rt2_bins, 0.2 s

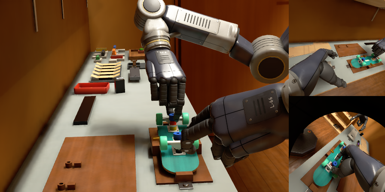R 500 -163 64, 0 0 -100, -36 93 0, 13, tips 15 27 124, 15 67 126, 6 44 74, -10 40 66, -21 39 60. L 411 154 121, 10 -70 -71, -99 -14 0, 92, tips 15 7 124, 24 -100 125, 7 -100 126, -10 -40 66, -22 -39 59. Base. Camera 466 702 331, 11 -96 -26, -99 -10 -3

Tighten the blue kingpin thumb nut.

0 128 128 127 128 128 195 239 128 132 128 129 124 128 128 128 128 128 128 128 128 128 128 128 128 128 128 128 128 9 128 128 128 128 128 128 128 128 128 128 128 128 128 128 128 128 128 128
